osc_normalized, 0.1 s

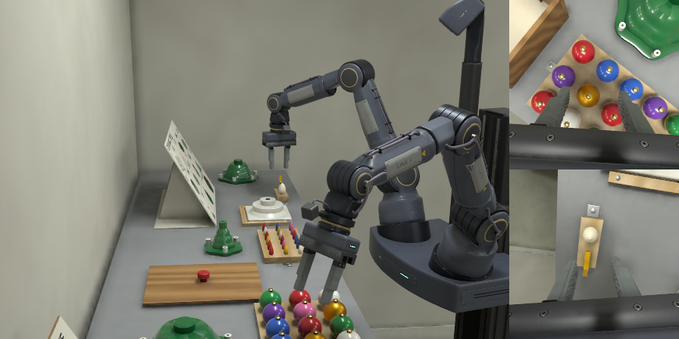R 318 -558 972, 0 0 -100, 100 0 0, 42. L 621 444 995, 38 14 -91, 34 -94 0, 62. Base. Camera 1068 1452 1524, -30 -92 -26, -95 31 0

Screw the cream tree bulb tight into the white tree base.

[0.005, 0.007, 0.002, 0.000, 0.000, 0.000, 0.23, 0.007, 0.008, -0.010, 0.000, 0.000, 0.000, -0.12, 0.091, 0.072, -0.046]
